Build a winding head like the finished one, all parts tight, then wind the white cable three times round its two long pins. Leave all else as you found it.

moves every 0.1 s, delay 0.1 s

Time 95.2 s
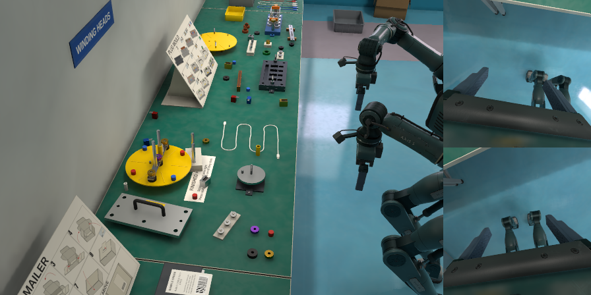C537 R624738629499600500525500597110e665694690 L600736518500600500525500597110e663702482

hold
R500498500 L500498500
R500494500e500494500 L500494500e500494500
R500487500e500486500 L500487500e500486500
R500481500e500480500 L500481500e500480500
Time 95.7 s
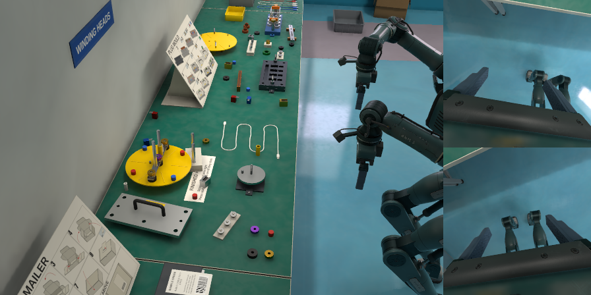C537 R624735629499600500525500597110e665691690 L600733518500600500525500597110e663699482

R500476500e500478500 L500476500e500478501
R500474500e500478499 L500474500e499477501
R500475500e500477499 L500475500e500477501
R500477500e500478500 L500477500e500478500
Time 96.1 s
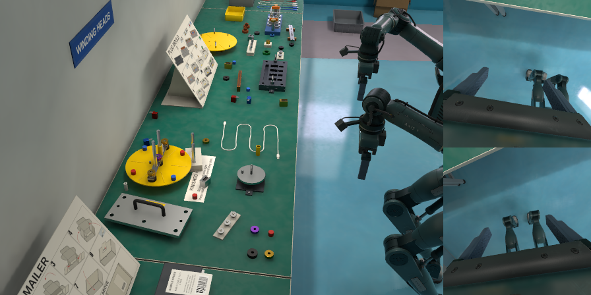C537 R624725629499600500525500597110e665682690 L600722518500600500525500597110e663689482

R500479500e500478500 L500479500e500479500
R500479500e500478500 L500479500e500479500
R500479500e500479500 L500479500e500479500
R500478500e500479500 L500479500e500479500
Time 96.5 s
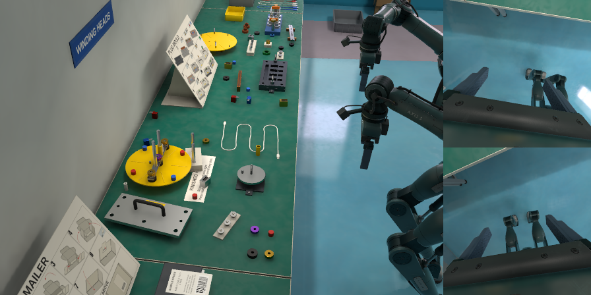C537 R624717629499600500525500597110e665675690 L600714518500600500525500597110e663683482

R500479500e500479500 L500479500e500479500
R500480500e500479500 L500480500e500479500
R500480500e500479500 L500480500e500479500
R500480500e500480500 L500480500e500480500
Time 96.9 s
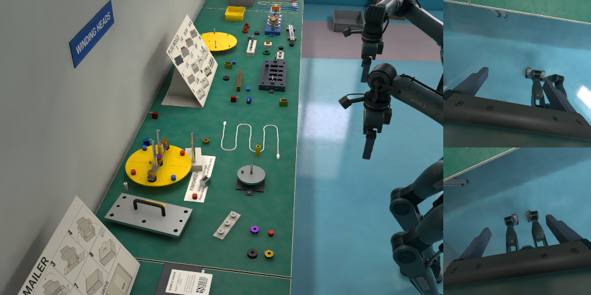C537 R624707629499600500525500597110e665664690 L600704518500600500525500597110e663671482

R500481500e500480500 L500481500e500480500
R500481500e500480500 L500481500e500480499
R500484500e499481501 L500484500e500481499
R500490500e499486501 L500490500e500486498
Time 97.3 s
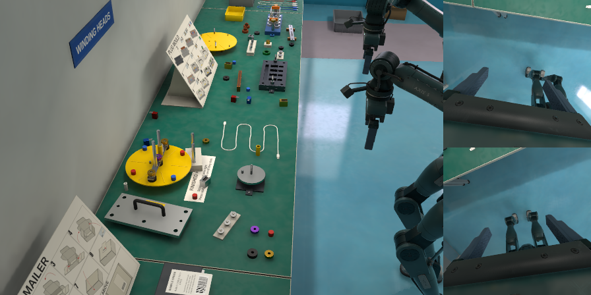C537 R624700629499600500525500597110e665657690 L600697518500600500525500597110e663665482

hold
hold
hold
hold
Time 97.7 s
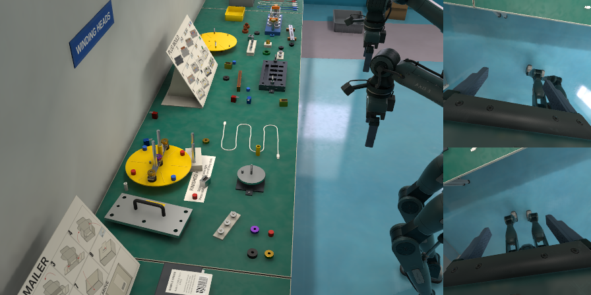C537 R624699629499600500525500597110e665654690 L600696518500600500525500597110e663662482

hold
L500499500
L499500500500501501500
L496501502499502502500
L492502504498505504500
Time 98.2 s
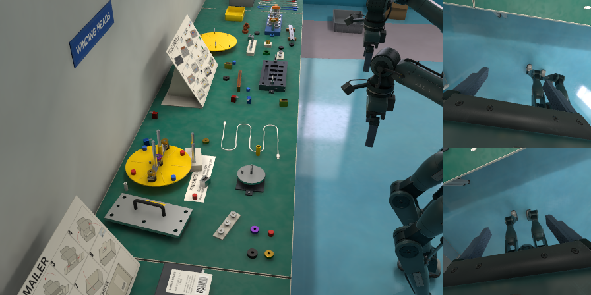C537 R624698629499600500525500597110e665654690 L600696518499600500526500597110e663662482

L488504506497507507500
L484505508497510510500
L480505510496513511500
L477505513495516513500
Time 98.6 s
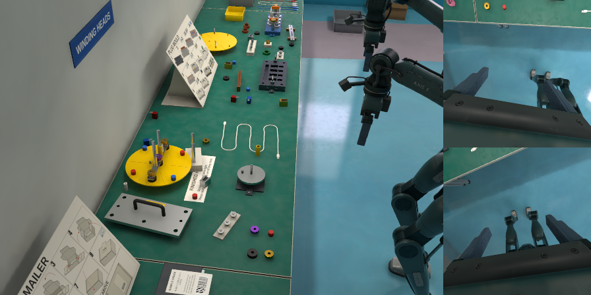C537 R624698629499600500525500597110e665654690 L594698521488599497536507593110e662662483

L474505518494519515500
L472504522493522518500e496497504
L470501526492525519500e496496504
L469500529491529521500e495499504
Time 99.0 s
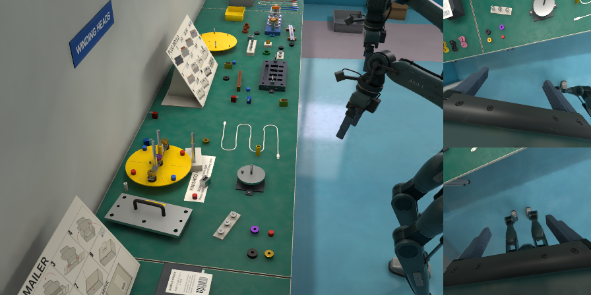C537 R624698629499600500525500597110e665654690 L585700527468595494555523580110e660661484

L469499532489531523500
L469496536487533525500
L472492542485536527500
L479490548484539528500
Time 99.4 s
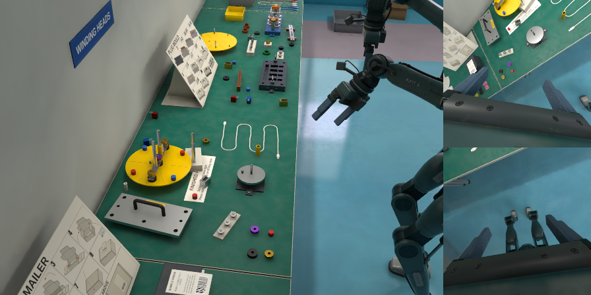C537 R624698629499600500525500597110e665654690 L570699543435576503570559540110e657661486

L488490556483542530500
L499489563482545531500e495506501
L511488565478547533500e497504500
L522487562474548537500e499505498
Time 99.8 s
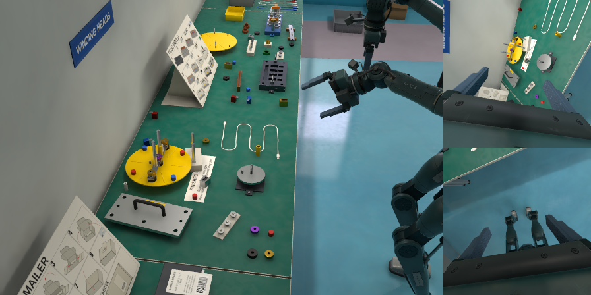C537 R624698629499600500525500597110e665654690 L566695563419551529551586490110e655663486

L533488554472548541500e502508496
L544491550471549545500
L554495546472548548500
L563497543473549550500
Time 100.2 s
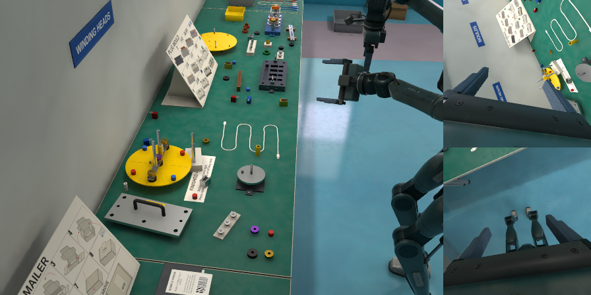C537 R624698629499600500525500597110e665654690 L579690587431526568475579444110e655666485

L570502536475549551500
L573509526478548551500
L573518515480548551500
L565524504482546547500
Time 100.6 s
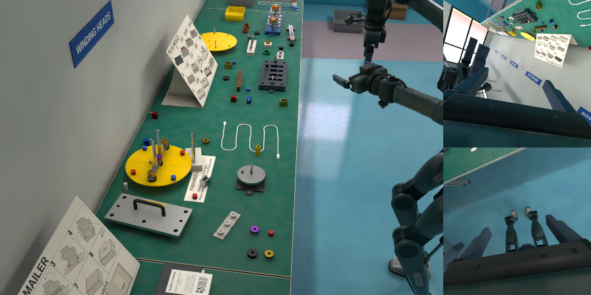C537 R624698629499600500525500597110e665654690 L611692603481522596402502480110e655668484

L551527494483542541500
L536530486482539537500
L524533478481536533500e494500504
L514535472480533531500e494504503
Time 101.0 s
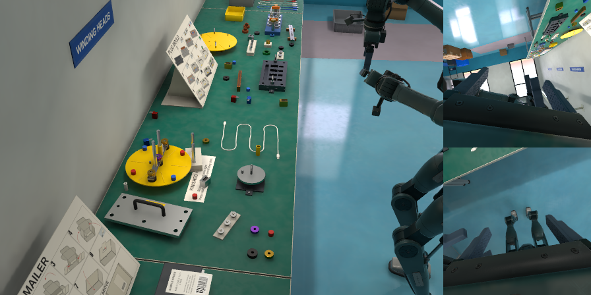C537 R624698629499600500525500597110e665654690 L631704600518546587424450543110e654668485

L504534466480530528500e495504502
L497532463479528526500e495501503
L491529462478525523500e494501504
L485524461478522520500e494502504
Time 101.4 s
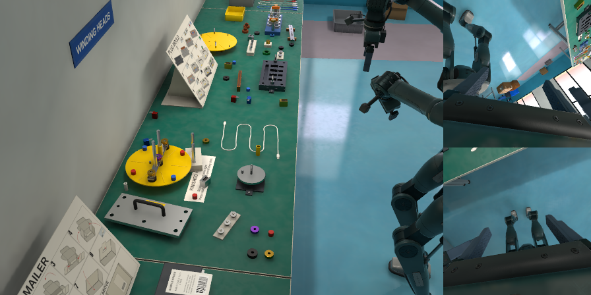C537 R624698629499600500525500597110e665654690 L632718586525577559473448581110e652670486

L481518462479518518500e496502502
L480513464481516516500e497501502
L480509466482514514500e497501502
L481506469483511511500e497500502
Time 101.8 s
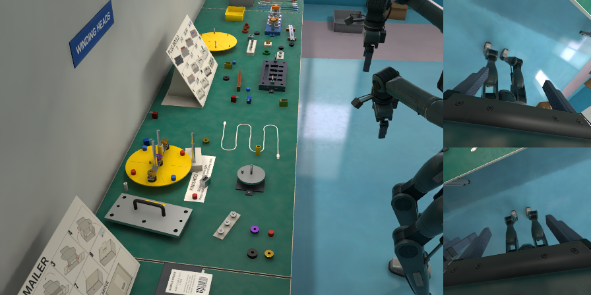C537 R624698629499600500525500597110e665654690 L625725570515595528507471595110e650671487

L483503473485508509500e497501502
L485501477487507508500e497501502
L488500481489505507500e498501501
R500500500 L490499486492504505500e499499501
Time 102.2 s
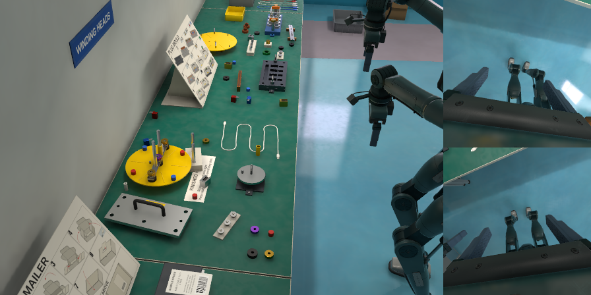C537 R624698629499600500525500597110e665654690 L618726559504600507522493597110e649671488

L494499491495502503500e500500500
L496499495497501501500e499500501
hold
hold
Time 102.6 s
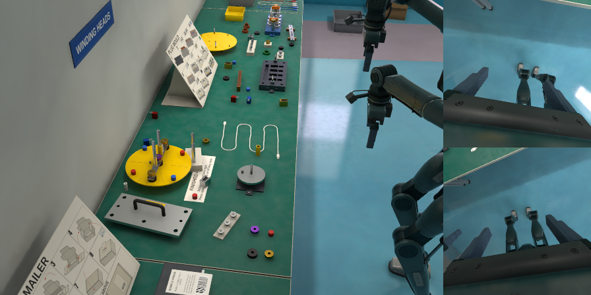C537 R624698629499600500525500597110e665654690 L615726556500600500525500597110e649671488

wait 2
B501499499
B504496499
B507494498
B509491497
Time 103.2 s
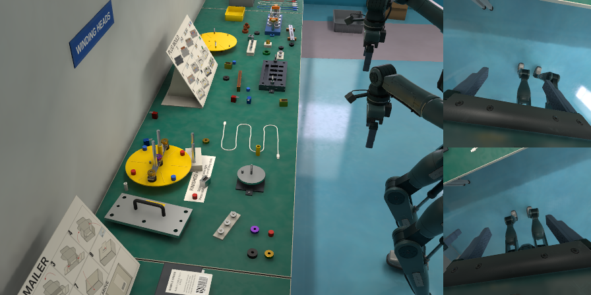C537 R624698630499600500525500597110e664654692 L615726557500600500525500597110e648671490

B511489496
B513487495
B515485494
B518483494
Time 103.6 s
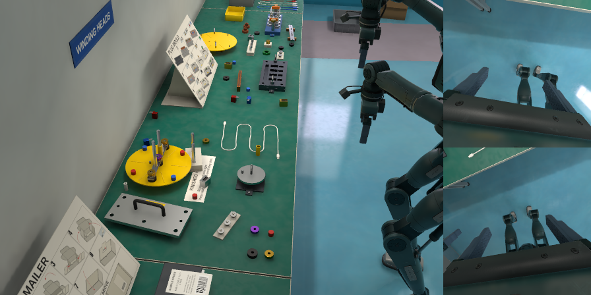C537 R621698636499600500526500597110e663654697 L611726563500600500526500597110e644671495

B520480493
B522478492
B524476491
B526474491
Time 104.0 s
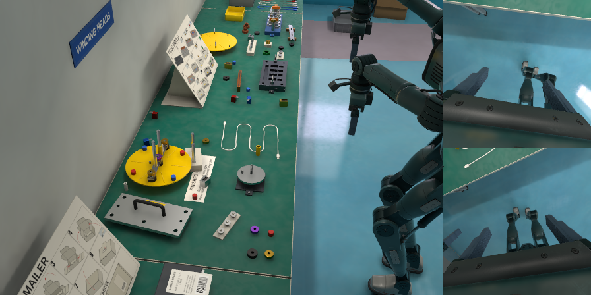C537 R615698650499600500528500596110e658654711 L604726577500600500528500596110e634671510

B528472490
B530471490
B532469489
L500500500 B533467488
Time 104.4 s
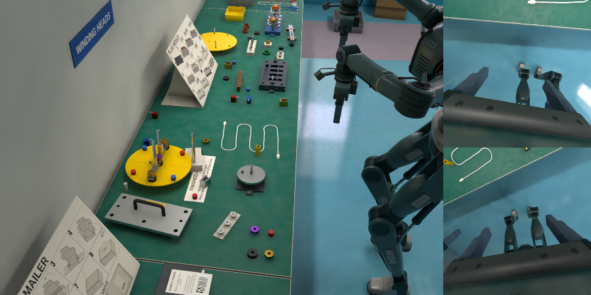C537 R608698667499600500531500595110e652654728 L595726595500600500531500595110e622671528

B534466487
B535465487
B537463487
B538462487
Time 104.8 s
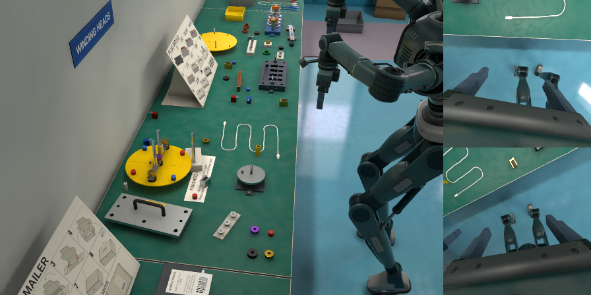C537 R600698689499600500535500594110e647654749 L584726617500600500534500594110e609671550

B540461486
B541460486
B541459485
B541458485
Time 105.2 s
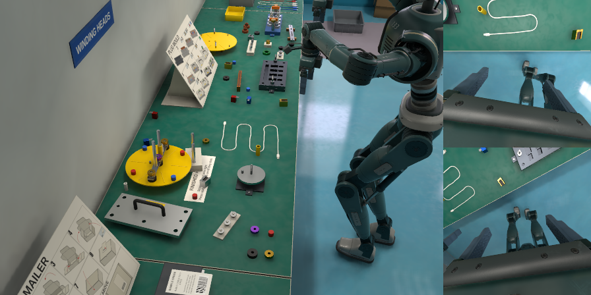C537 R592698714499600500538500592110e641654772 L573726643500600500538500592110e595671575

B541458485
B542458485
B543458485
B543457485
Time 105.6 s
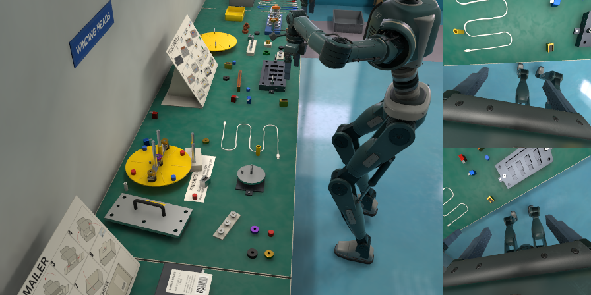C537 R585698741499600500542500591110e636654797 L563726671500600500542500591110e581671602

B543457485
B543457484
B543457484
B542458485
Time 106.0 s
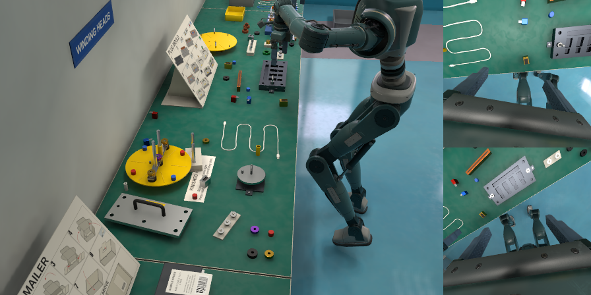C537 R578698769499600500547500589110e632654823 L553726700500600500546500589110e569671631

B542458485
B541460486
B540460486
B539461486
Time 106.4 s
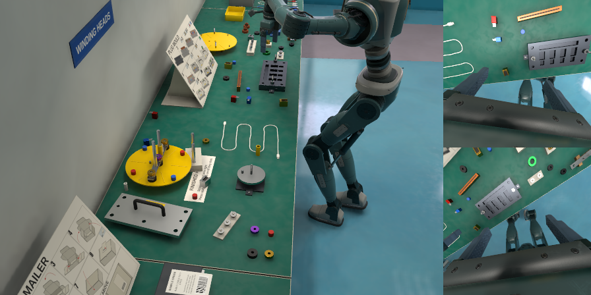C537 R573698797499600500550500586110e629654848 L545726729500600500550500587110e558671658

B538462486
B537463487
B535465487
B534466488
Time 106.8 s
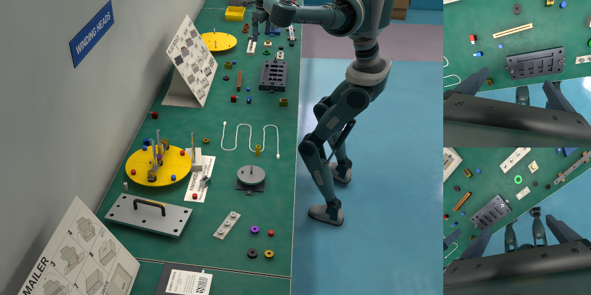C537 R570698822499600500554500584110e628654870 L539726755500600500553500585110e549671683

B533468488
B531469489
B529471489
B527472490
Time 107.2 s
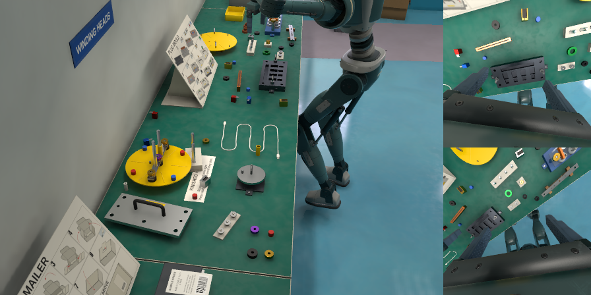C537 R568698841499600500556500583110e628654885 L536726775500600500556500583110e544671700

B526475491
B524477492
B522479492
B519481493
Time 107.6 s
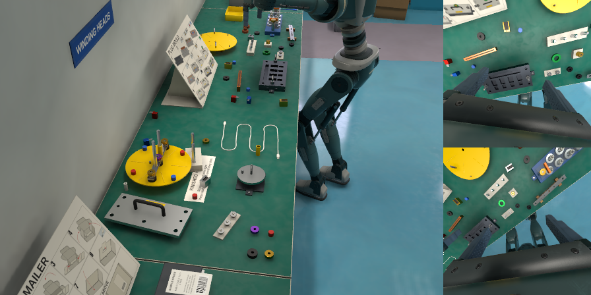C537 R567698860499600500559500581110e628654904 L532726795500600500558500581110e538671722

B517483494
B515485495
B513487496
B511490496
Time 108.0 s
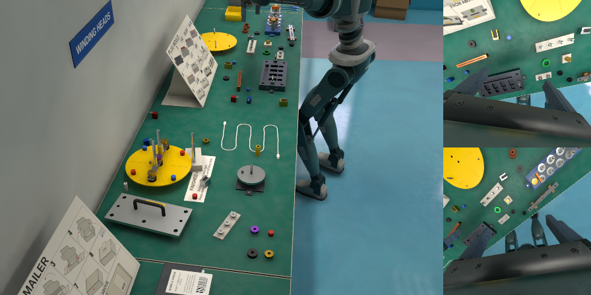C537 R566698871499600500560500580110e628654913 L531726807500600500560500580110e536671733

B508492497
B505495498
B503497499
hold
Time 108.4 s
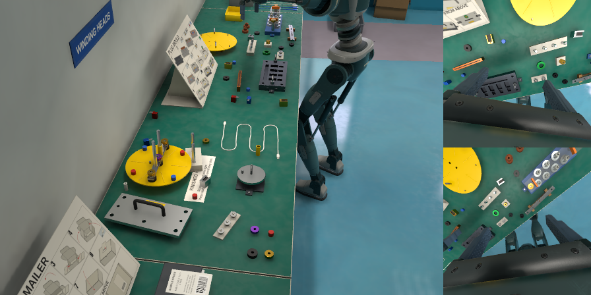C537 R566698876499600500561500580110e628654917 L530726812500600500560500580110e535671737

hold
hold
hold
hold
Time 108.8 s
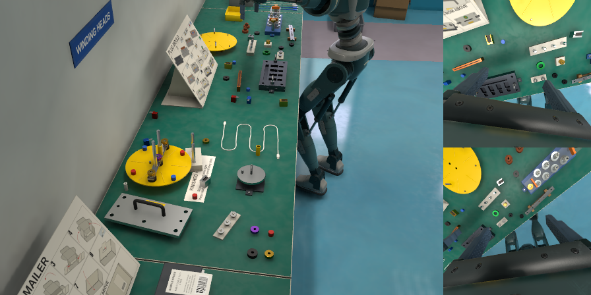C537 R566698876499600500561500580110e628654917 L530726812500600500560500580110e535671737

R495514506500498500460 L488510507500494500460
R491528512500496500460 L476521513500489500460
R487539518500495500460 L467530519500485500460
R485542520500495500500 L463532521500483500460
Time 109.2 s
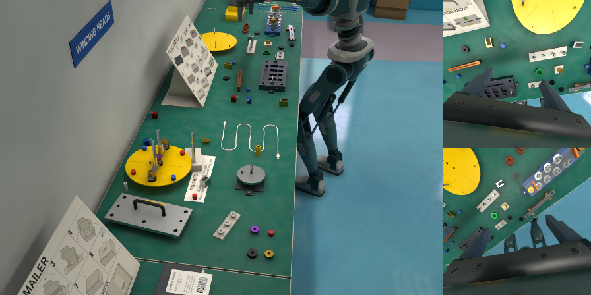C537 R563708880500600500557500582106e627660919 L522733817501600500549500587086e532672742

R485544520500494500460 L462533521500482501460
R485545520500494500460 L462534521500481501460e489507533
R485545520500494500460 L462534522500481501460e490509535
R485545520500494500466 L462533522500482501465e491512537
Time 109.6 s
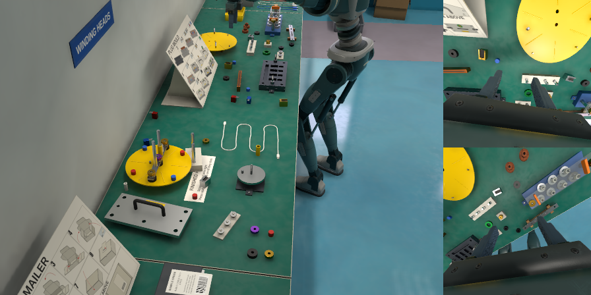C537 R557727889500600500550500587070e624670921 L506747826500600499524500597050e527676756

R485544520500494501500 L462533521500482501500e493516536
R485543520500494501500 L463531521501483501500e495518536
R485543520500494500500 L469527518501485501500e497517533
R486542519500495500500 L476521514501488501500
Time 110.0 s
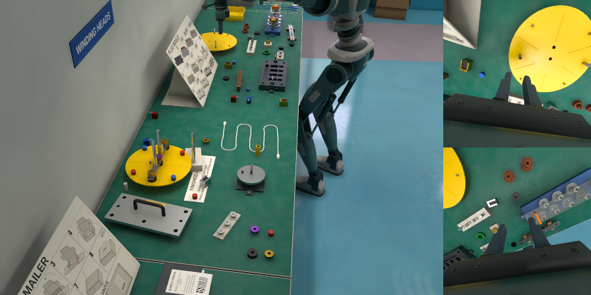C537 R551745897500600500542500591045e621681921 L491760835500600500501500600024e525683771

R488536516500496501500 L486511508
R491527512500497501500 L495503503500498500500
R495515506
R498505502500499500500
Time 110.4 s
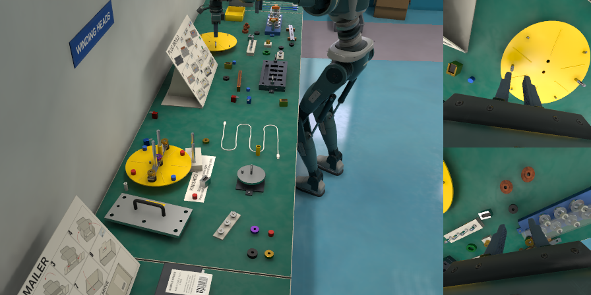C537 R547757902500600500537500593045e618688919 L488763837500600500495500600024e525685775

hold
hold
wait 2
L500509495501500500500
R500502500 L500519490
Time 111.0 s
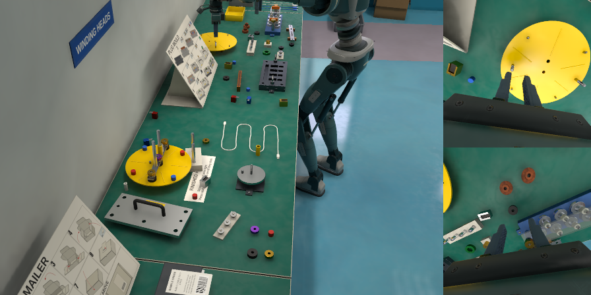C537 R547757902500600500537500593045e618688919 L488763837500600500495500600024e525685775

R499513498 L500527490
R499527495 L500529496
R499538493 L500527500
R498542492 L500521501
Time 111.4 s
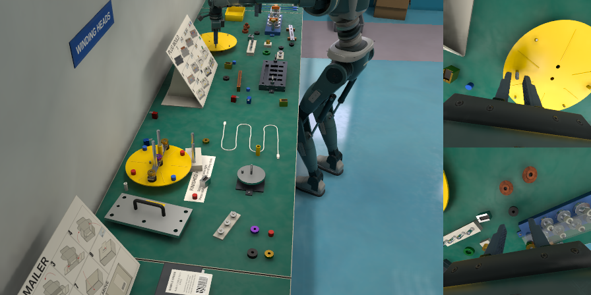C537 R547763902500600500537500593045e618691918 L488773833500600501495499600024e525690774

R498543493 L500511500
R499541496 L500504500500500500476
R500535498
R500526499 L500500500
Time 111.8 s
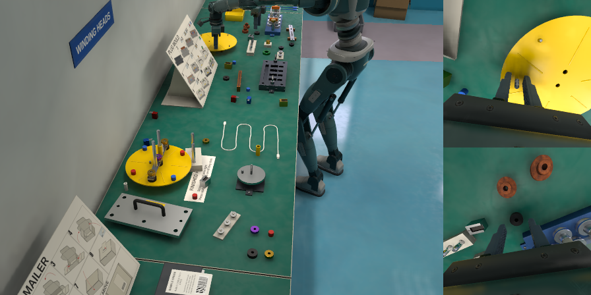C537 R546780899501600500537500593045e615701914 L488778834500600501495499600021e525693775

R500514500
R500505500
hold
R500500500500500500460
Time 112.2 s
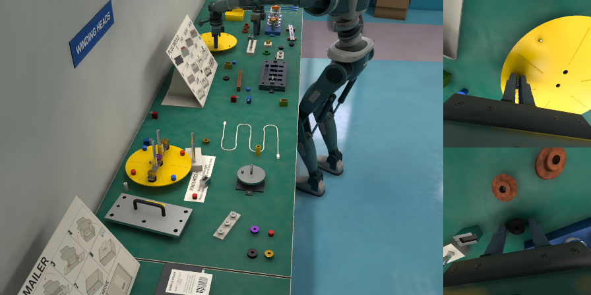C537 R546787899500600500537500593045e614705912 L488779834500600501495499600008e525693775

R500500500500500500460
R500499500500500500460
R500499500500500500464
hold
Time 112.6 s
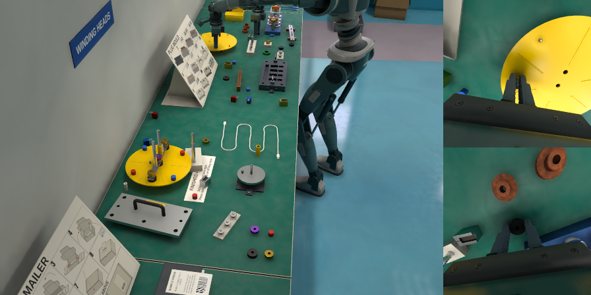C537 R546787899500600500537500593029e614705912 L488779834500600501495499600008e525693775

hold
R500497500
R500482500e501486505
R500465500 L500497500
R502451501 L501482500
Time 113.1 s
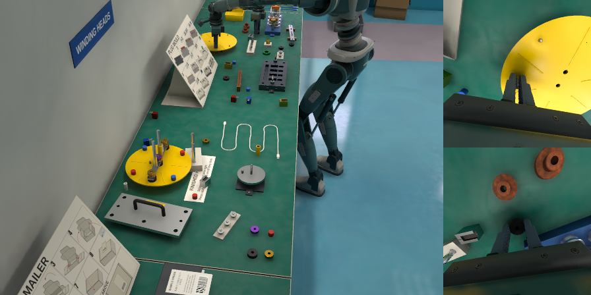C537 R546785899500600500537500593029e615702913 L488779834500600501495499600008e525693775

R506446502 L504465502500501500500
R518449507500502500500 L514455509502506500500
R531458512500503500500 L526457515502511500500e500475492
R542473518500504499500 L537469520501516500500e501479497
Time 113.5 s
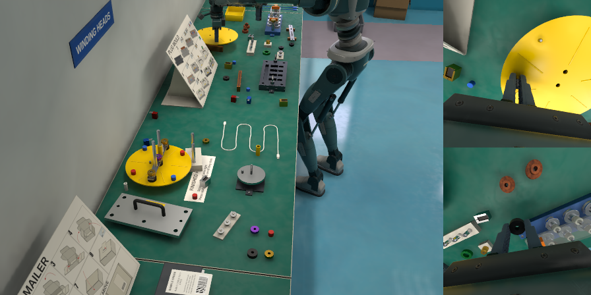C537 R549764900500600500538500593029e619690920 L490767834500600499498501600008e525687773

R549487521500505499500 L544481523501519500500e501485503
R553497522499505499500 L549491525501520500500e501492507
R553499522499505499500 L548493525502520500500e501493511
R553500522500505500500 L549493526502520499500e502493515
